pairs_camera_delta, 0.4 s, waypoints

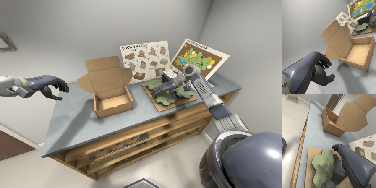R 154 31 683, 0 73 68, -99 -12 13, 96, tips 15 -30 112, 21 123 113, 4 123 115, -13 125 110, -29 120 89. L -367 0 475, 6 53 84, -23 83 -51, 28, tips 15 -25 124, 21 -69 125, 4 -68 125, -12 -69 121, -27 -71 109. Base. Head -19 43. Camera 1378, 0 -73 -68

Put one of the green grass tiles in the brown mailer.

R: position x=+2 y=+1 z=+0 rotation rx=-0.1 ry=-4.0 rz=-4.4 thumb thumb_x=+0 thumb_y=+0 thumb_z=+0 index index_x=+0 index_y=+0 index_z=+0 middle middle_x=+0 middle_y=+0 middle_z=+0 ring ring_x=+0 ring_y=-1 ring_z=+0 little little_x=+0 little_y=+0 little_z=+0 | L: position x=+0 y=+0 z=+1 rotation rx=+0.0 ry=+0.2 rz=+0.1 thumb thumb_x=+0 thumb_y=+0 thumb_z=+0 index index_x=+0 index_y=+1 index_z=+0 middle middle_x=+0 middle_y=+0 middle_z=+0 ring ring_x=+0 ring_y=+0 ring_z=+0 little little_x=+0 little_y=+0 little_z=+0 | base forward=+1 left=+0 turn_left=+0.0 | head pan=+0.1 tilt=+0.0
